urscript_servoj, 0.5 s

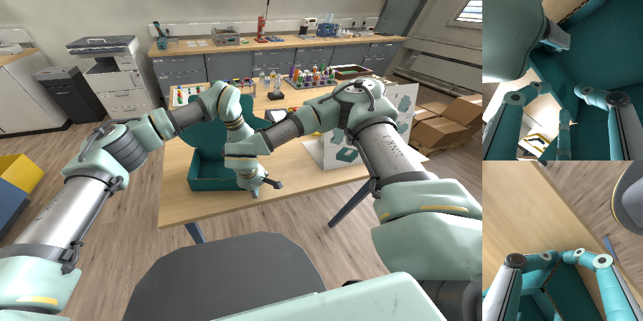R joints 99 23 -112 123 -138 107 138, 430 -133 24, 23 -26 -94, -31 89 -33, 7, tips 0 -15 143, 10 4 141, -9 4 141. L joints 86 2 -80 73 -117 98 120, 513 -132 92, -6 -33 -94, 17 93 -33, 44, tips 0 29 147, 27 -12 149, -28 -13 149. Torso joints 327. Base. Head -11 46. Camera 104 -17 513, 68 -13 -72, -19 -98 0
servoj([1.7196, 0.3980, -1.9510, 2.1541, -2.4162, 1.8663, 2.4013]) # right
rq_move(242) # right
set_thumb([0.000, -0.015, 0.143]) # right
set_index([0.010, 0.004, 0.141]) # right
set_middle([-0.009, 0.004, 0.141]) # right
servoj([1.4961, 0.0276, -1.3920, 1.2795, -2.0458, 1.7052, 2.0998]) # left
rq_move(177) # left
set_thumb([0.000, 0.029, 0.147]) # left
set_index([0.027, -0.012, 0.149]) # left
set_middle([-0.028, -0.013, 0.149]) # left
set_torso([0.327])
set_base([0.000, 0.000, 0.0000])
set_head([-0.1950, 0.7988])

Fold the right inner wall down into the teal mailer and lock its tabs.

servoj([1.7271, 0.3906, -1.9636, 2.1265, -2.4155, 1.8521, 2.3581]) # right
rq_move(255) # right
set_thumb([0.001, 0.008, 0.128]) # right
set_index([0.000, -0.012, 0.132]) # right
set_middle([0.000, -0.004, 0.135]) # right
servoj([1.6127, 0.2738, -1.3901, 1.4594, -1.9994, 1.8577, 1.9785]) # left
rq_move(101) # left
set_thumb([0.000, 0.051, 0.147]) # left
set_index([0.044, -0.025, 0.146]) # left
set_middle([-0.044, -0.025, 0.146]) # left
set_torso([0.326])
set_base([0.000, 0.000, 0.0004])
